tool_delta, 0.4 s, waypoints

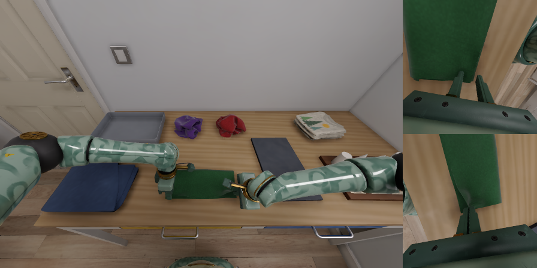R 140 558 222, -16 93 33, 0 -34 94, 2. L -128 573 224, -6 98 -20, 0 -20 -98, 29. Base. Head 0 46. Camera 598, 0 72 70, 100 0 0

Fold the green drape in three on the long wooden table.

R500500500500500500515 L499500499500500500500 B500500500
